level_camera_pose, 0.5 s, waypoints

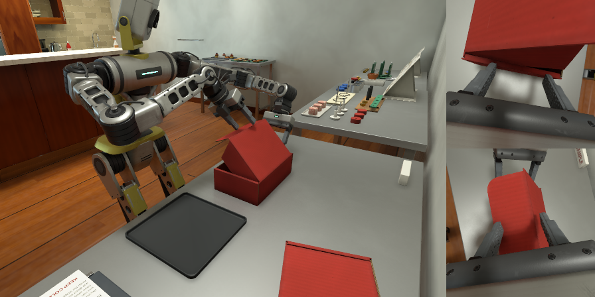R 66 301 865, 61 77 18, 72 -45 -52, 64. L 177 414 935, -30 86 -41, -81 0 59, 81. Base. Camera 1301, -1 42 91, 100 1 0
R517575466561577518572455448064 L544603484470586459419500559081 B500500500

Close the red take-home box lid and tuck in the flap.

R518580465578562506559431458064 L544606484470587460420500559080
